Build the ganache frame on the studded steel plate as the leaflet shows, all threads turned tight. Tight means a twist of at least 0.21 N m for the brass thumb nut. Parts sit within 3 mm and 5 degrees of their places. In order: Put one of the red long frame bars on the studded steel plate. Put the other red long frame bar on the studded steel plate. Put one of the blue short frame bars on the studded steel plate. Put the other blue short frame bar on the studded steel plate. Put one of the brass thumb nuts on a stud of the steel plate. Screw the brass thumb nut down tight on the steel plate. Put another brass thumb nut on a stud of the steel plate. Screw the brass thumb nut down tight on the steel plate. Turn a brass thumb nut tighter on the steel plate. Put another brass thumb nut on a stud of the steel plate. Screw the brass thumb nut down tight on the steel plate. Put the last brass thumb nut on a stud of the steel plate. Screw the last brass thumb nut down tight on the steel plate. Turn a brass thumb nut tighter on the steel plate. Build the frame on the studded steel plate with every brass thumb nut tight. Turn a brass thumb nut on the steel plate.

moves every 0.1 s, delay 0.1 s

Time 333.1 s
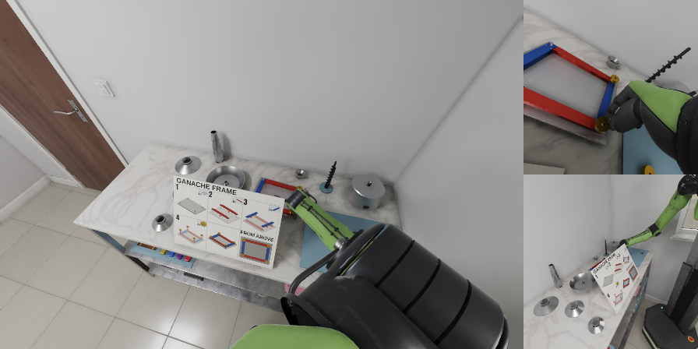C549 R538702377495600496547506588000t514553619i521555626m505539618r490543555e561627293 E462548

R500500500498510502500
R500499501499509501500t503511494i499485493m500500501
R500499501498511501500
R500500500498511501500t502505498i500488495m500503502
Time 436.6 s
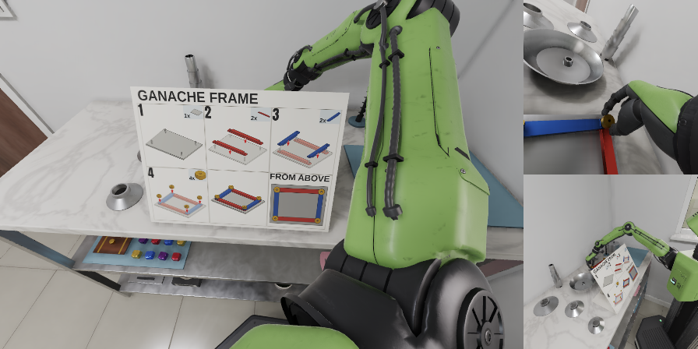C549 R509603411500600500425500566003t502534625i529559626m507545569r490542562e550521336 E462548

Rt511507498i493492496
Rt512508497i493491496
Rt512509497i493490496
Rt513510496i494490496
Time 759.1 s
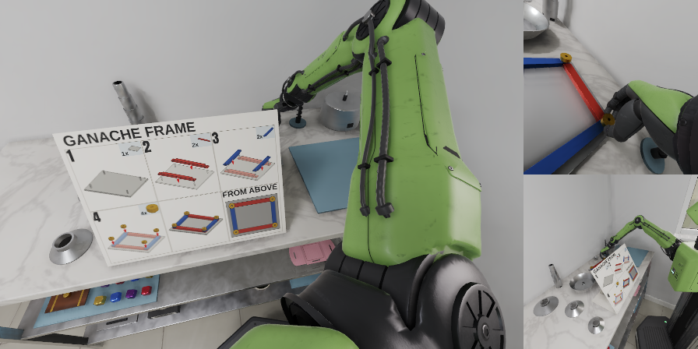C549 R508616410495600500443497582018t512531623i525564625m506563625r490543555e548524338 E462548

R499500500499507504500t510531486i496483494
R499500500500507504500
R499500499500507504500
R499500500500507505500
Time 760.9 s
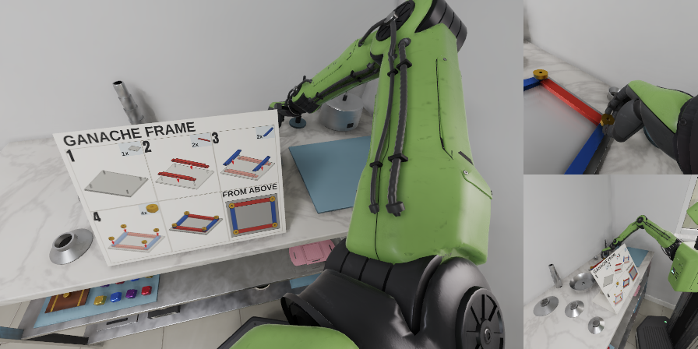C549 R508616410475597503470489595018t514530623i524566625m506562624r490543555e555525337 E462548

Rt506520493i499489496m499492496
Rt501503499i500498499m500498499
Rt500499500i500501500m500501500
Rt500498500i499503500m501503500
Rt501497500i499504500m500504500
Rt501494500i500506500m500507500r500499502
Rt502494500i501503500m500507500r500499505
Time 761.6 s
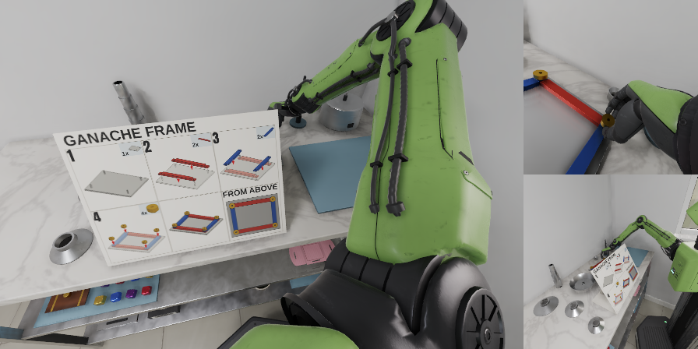C549 R508616410475597504470489595026t514526623i523569625m506566624r490543555e555525336 E462548

Rt502494501i501502500m500505501r500498508
Rt501495501r500498507
Rt501496501r500499505
Rr500499503
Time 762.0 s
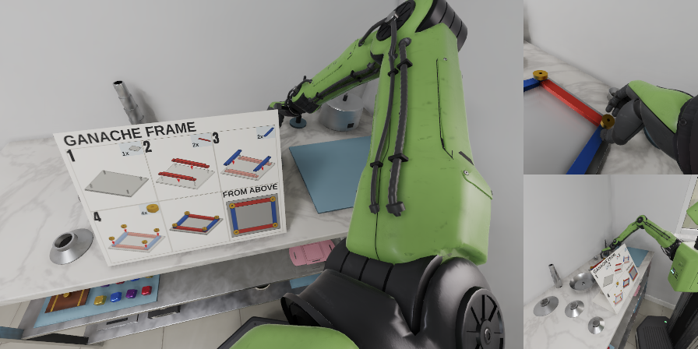C549 R508615410475597504470489595035t515521624i524572625m506572625r490541564e556525336 E462548

hold
hold
R499501499500497498500t500498501
R497501499499493495500
R497500500499491493500t500498501
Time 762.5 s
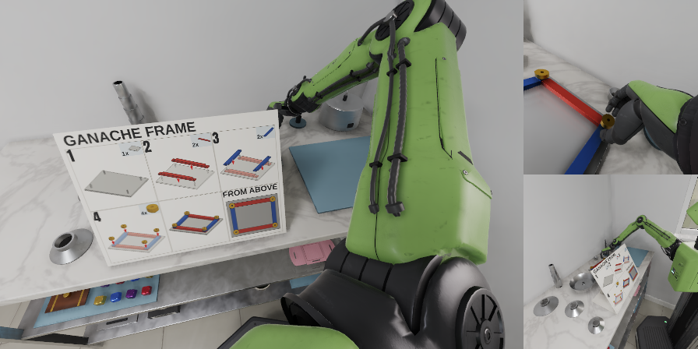C549 R508615410477597503467490594036t516521624i524572625m506572625r490540566e555525337 E462548

R498500500500489492500t500498501
R499500500501488492500
R499500500501488492500t499500500
R499500500501489492500
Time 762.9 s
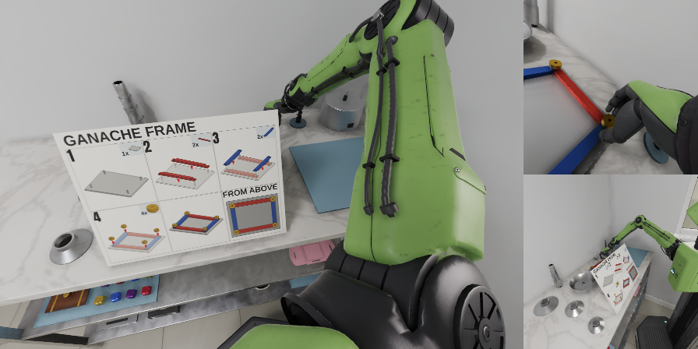C549 R508616410488599500451495587037t516520625i524572625m506572625r490540566e551525337 E462548

R498500500501489492500t499501499
R498499500501488492500t499501499
R498499500502488493500t500501499
R498499500502488492500t500501500
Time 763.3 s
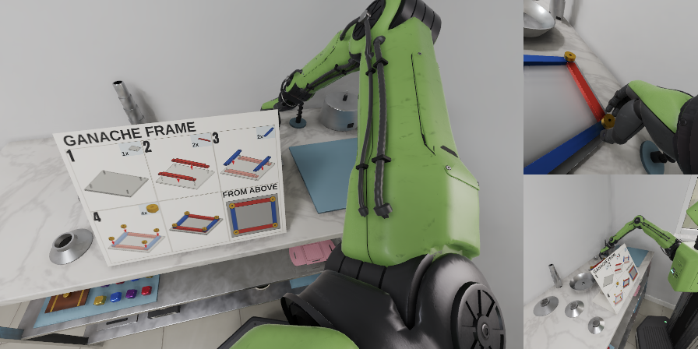C549 R507616410500600500436500577036t515521624i524572625m506572625r490540566e547524338 E462548

R498500499501487492500
R499500499501492495500
hold
R500499500500500500500
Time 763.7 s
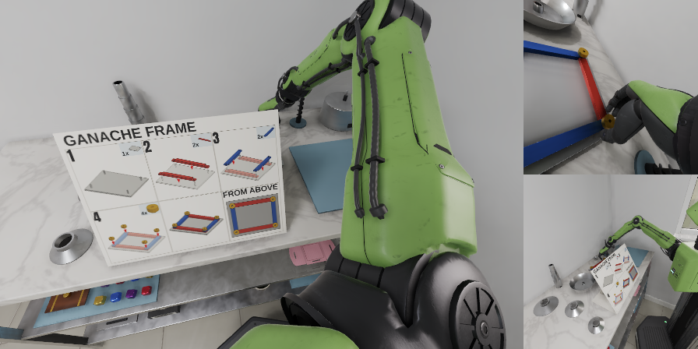C549 R507616410508600503426504567035t515522625i524572625m506572625r490540566e544524339 E462548

hold
R500500500
hold
hold
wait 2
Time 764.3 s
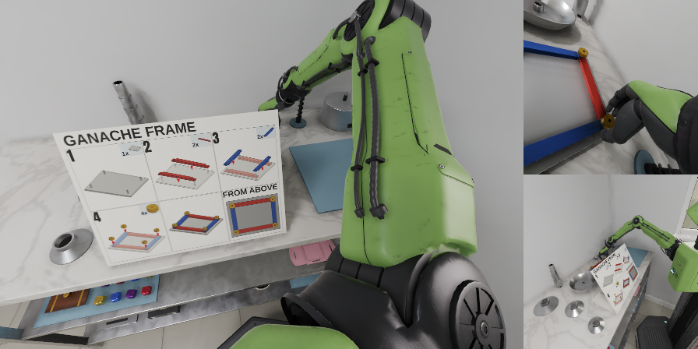C549 R507616410508600503426504567035t515522625i524572625m506572625r490540566e544524339 E462548

hold
Rt500505500i500495500m500495500
hold
Rt500505500m500495500
Rt500505500i500495500m500495500
Rt500502500i500495500m500495500
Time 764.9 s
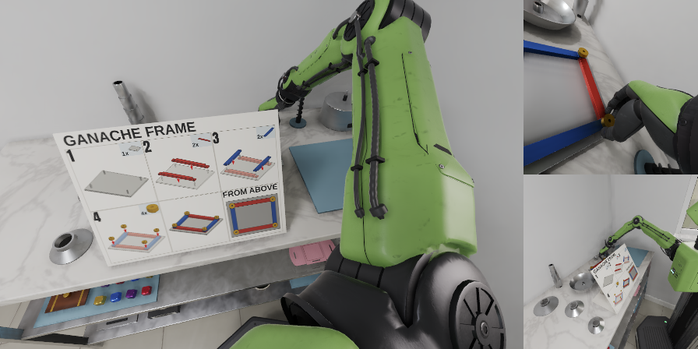C549 R507616410508600503426504567026t515526625i524567625m506566625r490540566e544524339 E462548

R500500500t500500499i500495500m500495500
Rt500507498i499498499m500497498
Rt502521494i498492497m500492496r500501498
Rt503533488i498486495m499486493r500500497
Rt504536485i498484494m499484493
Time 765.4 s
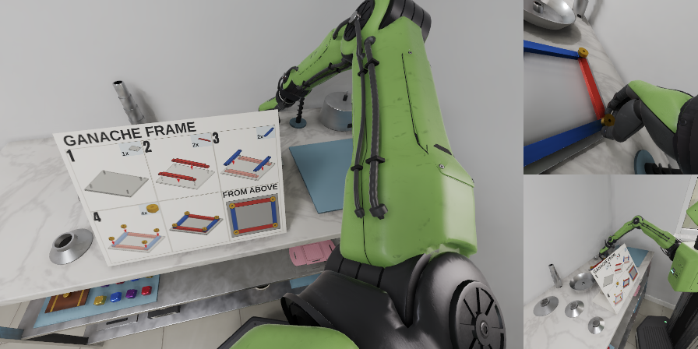C549 R507616410508600503426504567021t515528624i523564625m506564625r490540565e544524339 E462548

Rr500500497
R500500500i497483494r500500497
hold
Rt502533486r500500497
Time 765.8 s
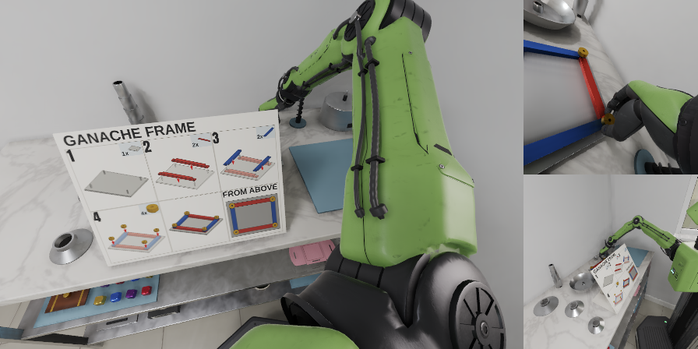C549 R507616410508600503426504567019t516530624i524564625m505563625r490540561e544524339 E462548

hold
R500500500500502501500
R500500500499505503500r500501498
R501499500499507504500
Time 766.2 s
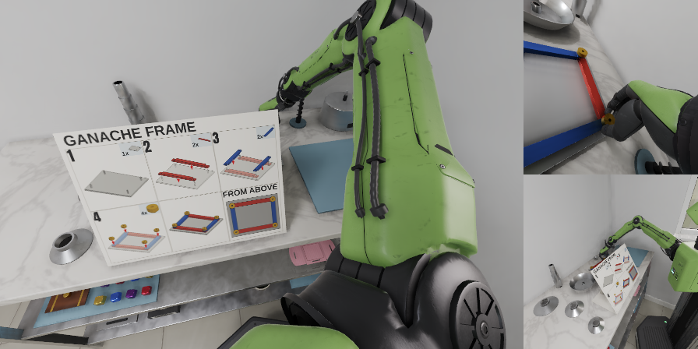C549 R507616410507600502428503569019t515530624i524564625m505563625r490540558e545524339 E462548

R501499500499507504500
R501500500499507504500m500484493r500501499
R501500500500507504500
R501499500500507505500
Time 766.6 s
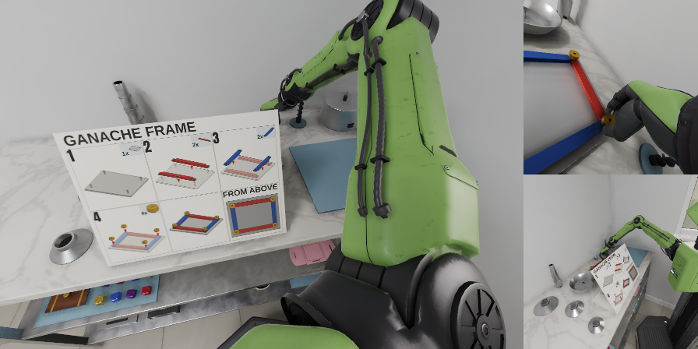C549 R508616409501600500435500576018t513530624i524564625m505563625r490542557e547524338 E462548

R501500501499507504500t506533486r500501499
R501500501499507504500
R501500500500507504500
R501500500500507505500
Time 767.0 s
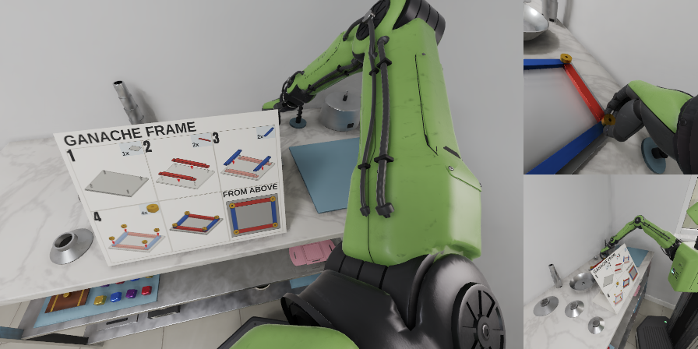C549 R508616410495600500443497582018t512530624i524563625m506564625r490543556e549524338 E462548

R501500501499507505500
R501500501499507505500
R501500501500507505500t509532486m500483492
R502500500500507505500
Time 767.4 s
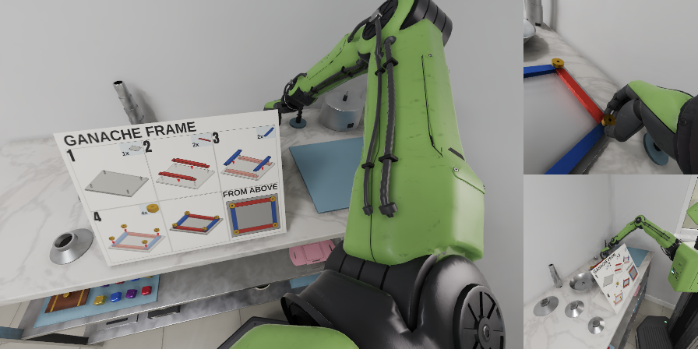C549 R508616410488599500452494588018t510530624i524563625m506564625r490543556e551525338 E462548

R502500500500507505500t511532486
R501500500500507505500
R501500500500507505500
R501500500501507505500t512532486i496483493m498481491
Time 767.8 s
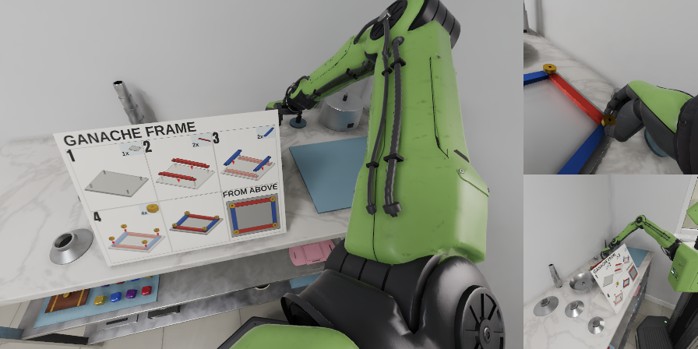C549 R508616409481598501461492592018t510531623i524563625m507565626r490543556e553525337 E462548

R501501500501507505500
R502501500502508505500t513532486i497482493
R502501500503509506500
R501501500502508505500
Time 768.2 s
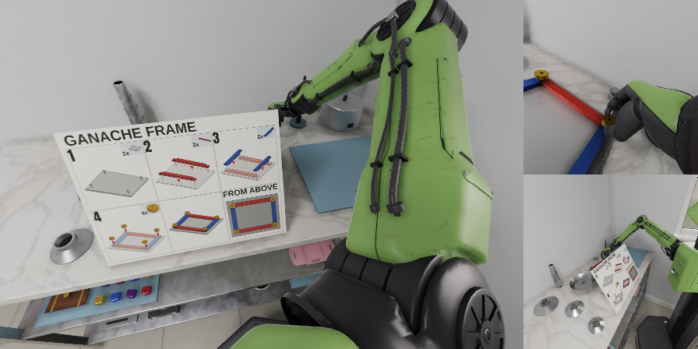C549 R508616409474597505472487595018t512531623i525564625m506564625r490543556e556525337 E462548

R501501500501505503500
hold
Rt513532486i495481492
hold
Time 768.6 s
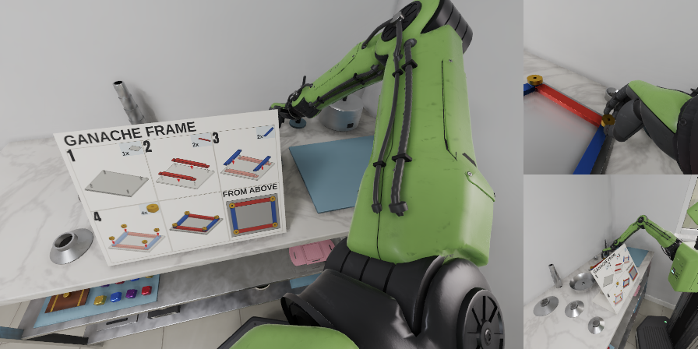C549 R508615410471595508478485596017t512531623i526564625m505563625r490543556e557526336 E462548

R499501500t513532486i494480492m500484492
hold
hold
hold
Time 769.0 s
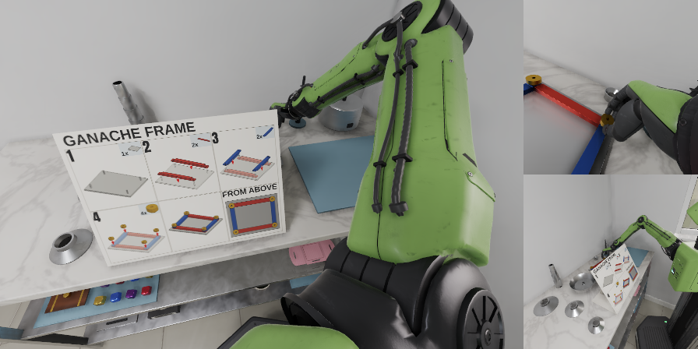C549 R508615410471595508478485596018t514530624i523565625m506561625r490543556e557526336 E462548

R499500500m499486493
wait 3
Rt507521493i499487496m501493497
Rt501504499i500498499m500499499
Rt500499500i500501500m500502500
Rt500497500i499502500m500503500
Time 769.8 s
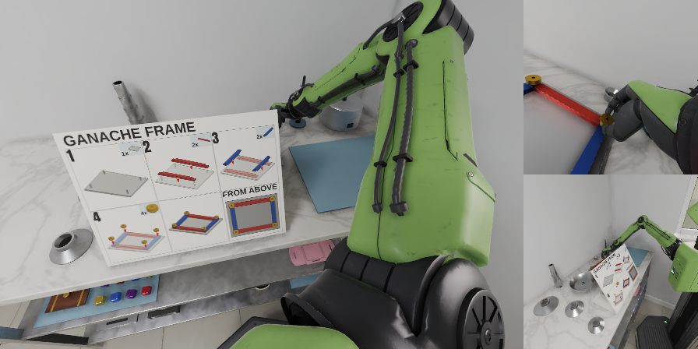C549 R509615410471595508478485596018t515530624i523566626m505560624r490543556e557526336 E462548

Rt501497500i499504500m500504500
Rt501494500i500506500m500508500r500499502
Rt502493500i501504500m500509501r500499505
R499501499t502493501m501507501r500499506
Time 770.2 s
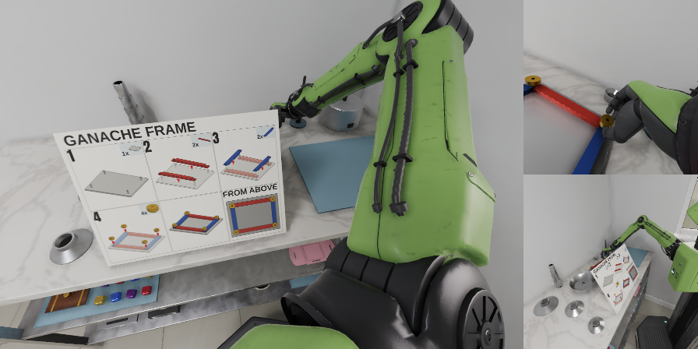C549 R509615410471595508479485597026t513526624i522570626m505565624r490543556e558526336 E462548

R500501499t502493501i501500500r500499505
Rr500499505
Rt501495501r500499504
Rr500499503
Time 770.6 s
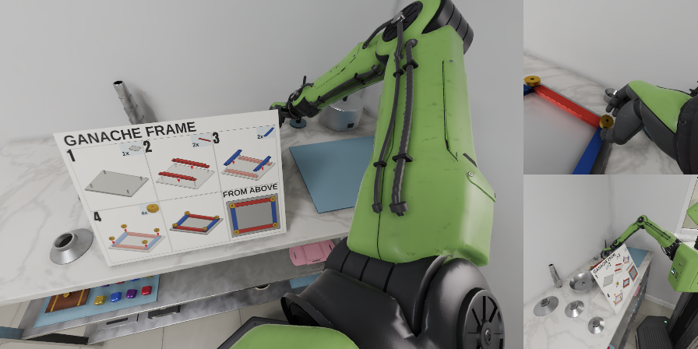C549 R509615410471595509479485597034t516522624i523572626m506571625r490541563e558526336 E462548

hold
Rr500500501
Rt499495501
R499500498
R498494498e500493500
R499486498e499484500
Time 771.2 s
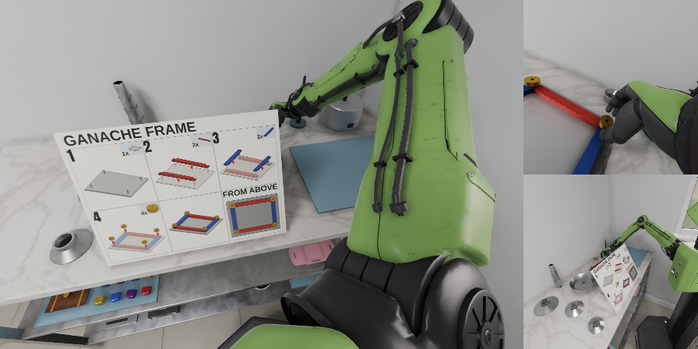C549 R509615410471595508479485597037t516520625i523572626m506571625r490540566e558526336 E462548

R499478498t499501500e501478500
R500477498t500504499e501478500
R500481499e500481500
R500489500e500489500
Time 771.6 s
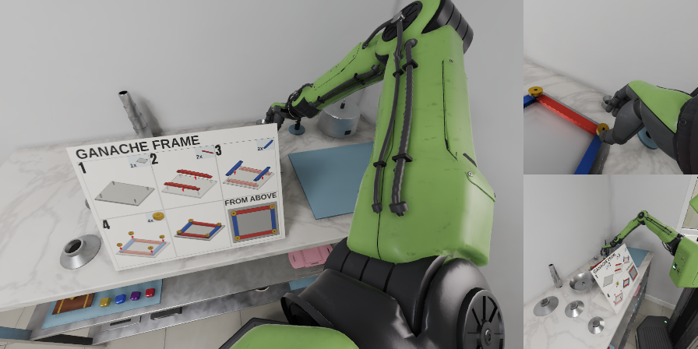C549 R508615410471595508479485597037t515520625i523572626m506571625r490540566e557527336 E462548

hold
hold
hold
hold
R499502500500494495500t500499500i500501500m501502500
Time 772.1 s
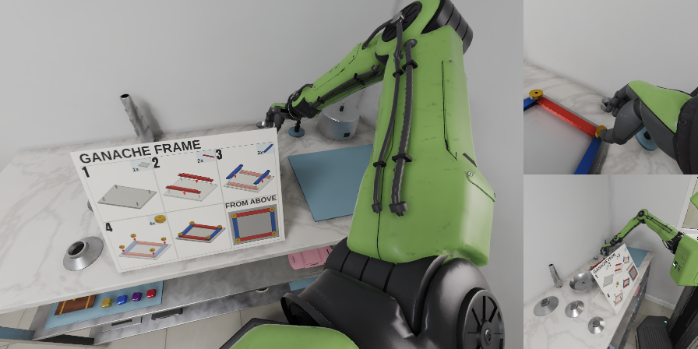C549 R508616410471595508479485597035t515522624i523572626m506571625r490540566e557526336 E462548

R498505501499489490500
R497507501499487488500
R497507501499487488500
R498507500499487489500
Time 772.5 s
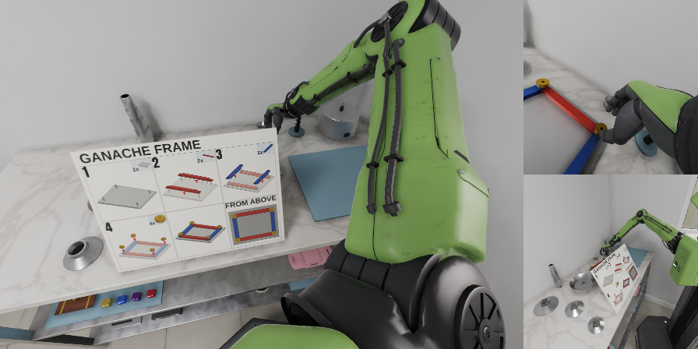C549 R508618410482598504465489593037t515521624i523573626m507573625r490540566e553526337 E462548

R498506500499487489500
R498506500499489491500
R497505500500491493500
R498505499500493494500
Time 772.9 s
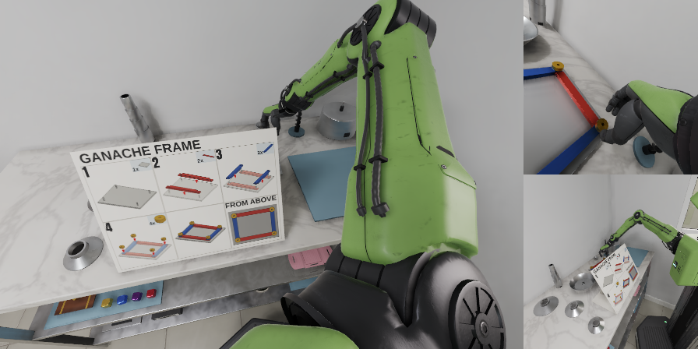C549 R508620410497600501447497585037t515521624i523573626m507573625r490540566e546526339 E462548

R498504500499493495500
R499505500499495496500
R499506500500498497500
R499506500
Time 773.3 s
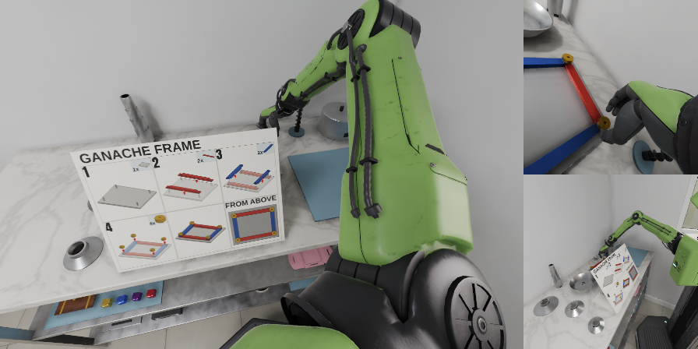C549 R507623410505600500439503579037t515521624i523573626m507573625r490540566e543527340 E462548

R500505500500500499500
R500505500500500499500
R499505500500500499500
R499504500500500499500
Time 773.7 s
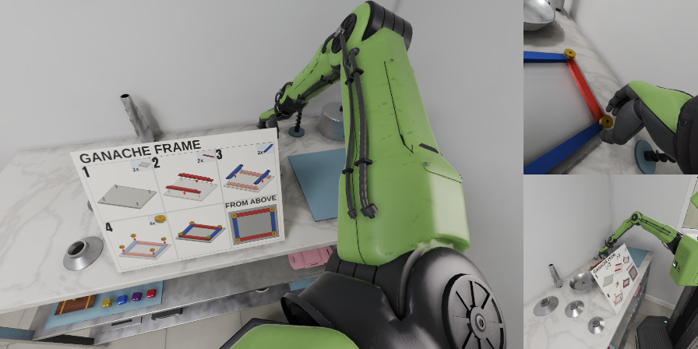C549 R507625410507600500439504579037t515521624i523573626m507573625r490540566e541528341 E462548

R500503500
R500502500
hold
hold
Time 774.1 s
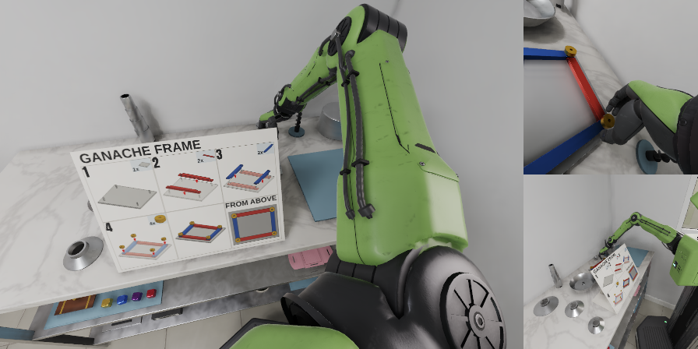C549 R507627410508600500439505579037t515521624i523573626m507573625r490540566e540529341 E462548

hold
Rt500505500i500494500m500495500
hold
Ri500494500m500495500
Rt500504500i500494500m500495500
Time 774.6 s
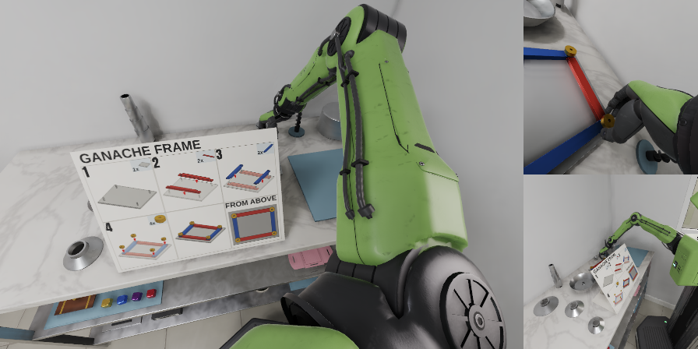C549 R507627410508600500439505579029t515525624i524568626m507569625r490540566e540529341 E462548

Ri500494500m500495500
Rt500503500i500494500m500495500
Rt499499500i500499499m500495500
Rt500512497i499492498m499495498r500500499
Rt502525492i498486495m499489495r500500497
Rt503531488i498484494m499487493
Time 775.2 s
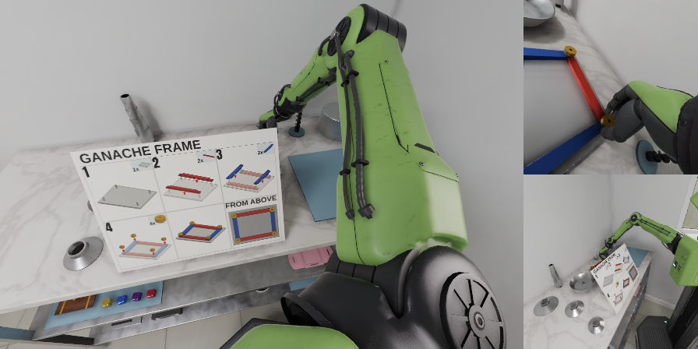C549 R507627410508600500439505579023t515526624i524564626m507564626r490540566e540529341 E462548

Rt502524492i498487495m500490495r500500497
Rt502526491i497485495m500489495r500500497
Rt502529488i497483494m499488494
Rt503533486i497482493m499486493r500500497
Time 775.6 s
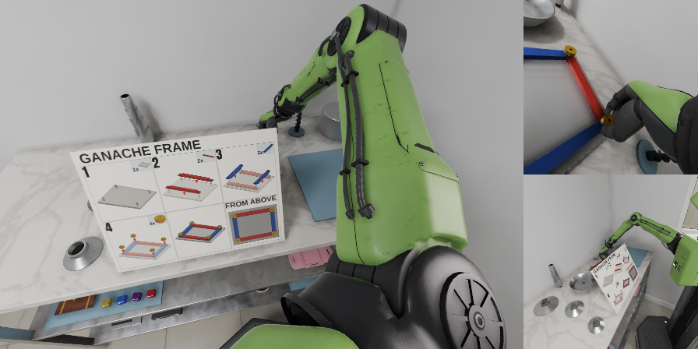C549 R507627410508600500439505579020t516528624i524563625m506563625r490540562e540529341 E462548

Rr500500497
Rm500486494
Rr500501497
hold
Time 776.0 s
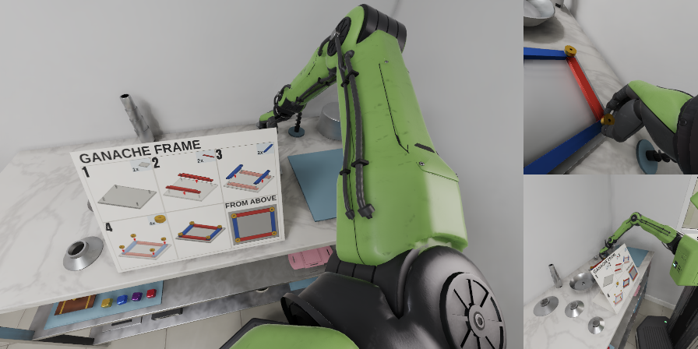C549 R507627410508600500439505579019t516529624i525563625m506563624r490541559e540529341 E462548

hold
R500499500500503502500i496482493r500501499
R500499499500506504500
R500499499500507504500
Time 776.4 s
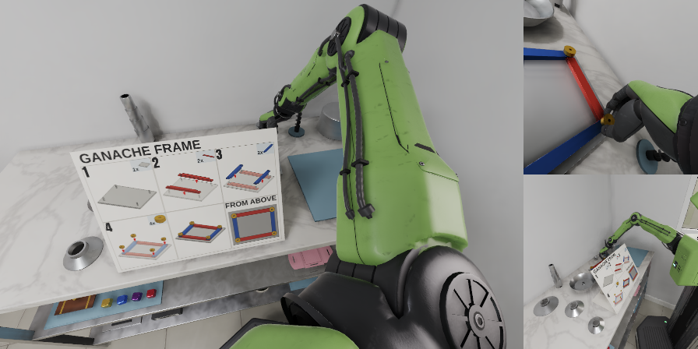C549 R507627410507600500441504580019t516529624i525563625m506563625r490542556e540529341 E462548

R501499500500507504500
R501499500500507504500t503529489i496483494m499487495r499501500
R500499500500507504500t503522492i496486495m500491496
R501499500501507504500
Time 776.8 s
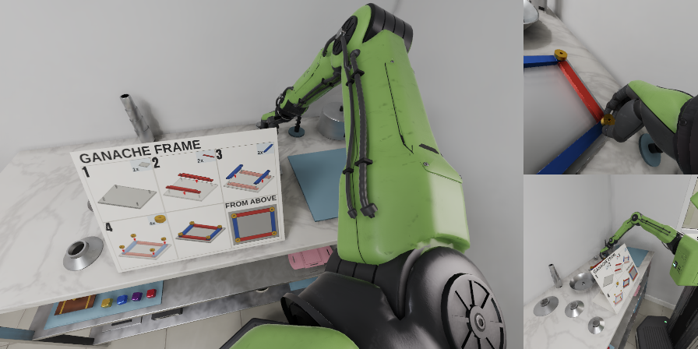C549 R508627410501600500449501586018t514529624i525563625m506563625r490542556e542529341 E462548

R501499500501507504500t505524491m500489495
R501500500500507504500t505524492
R501500500500507504500t506527490i497484494m499487494
R502500500500507505500t507530488i497482493m499486493
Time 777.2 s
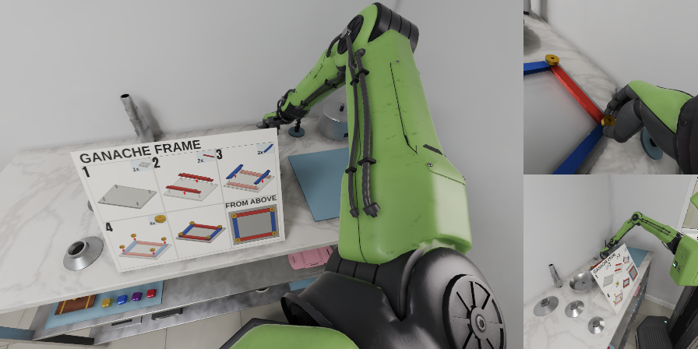C549 R507627410494600500458497591019t513529623i524563625m507564625r489543556e544529341 E462548

R502500500500507505500t508532487m499485493
R502500500500507505500t509531487
R502500500501507505500i496482493
R502500500501507504500
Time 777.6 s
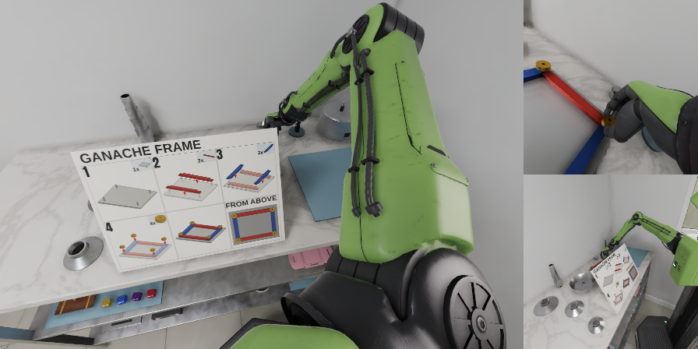C549 R508627409487599501468495595018t512530623i525562625m507564625r489543556e546529340 E462548

R502500500500507504500
R502500500500507505500t511531487i496481492m499484493
R502500500501508505500
R502500500501508505500
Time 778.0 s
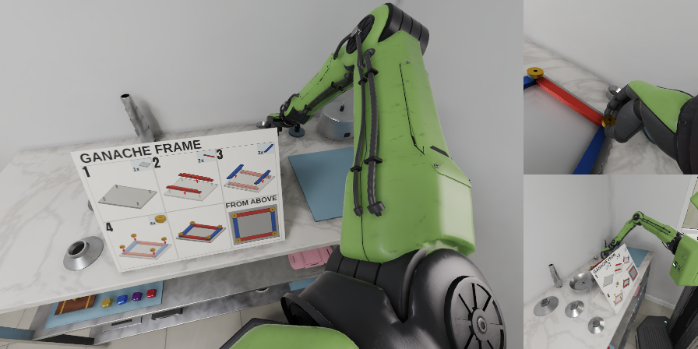C549 R508627409481598503477493597018t511530623i524563626m507564625r489543556e547529340 E462548

R502501500500507505500t513531487
R502501500500508506500
R503501500501509506500
R502501500501507504500
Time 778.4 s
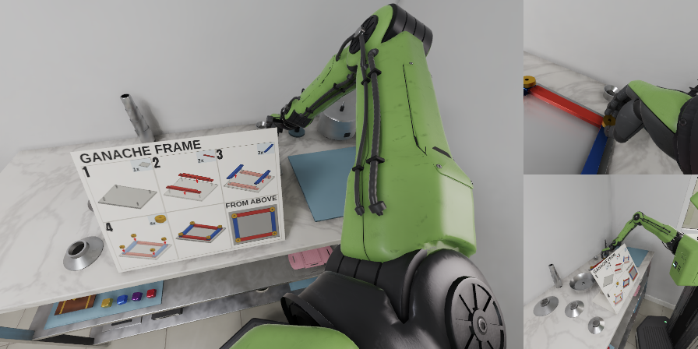C549 R508627409474596505488491599019t511530623i523563626m507564625r489543556e548529340 E462548

Rt514531487i497479492
hold
hold
R498500499500500500500
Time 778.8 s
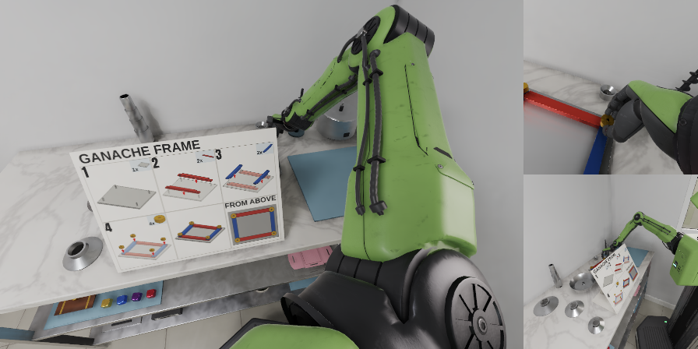C549 R508627410471595508494490599019t514529623i523564626m507562624r489543556e549529340 E462548

hold
hold
R499500500
hold
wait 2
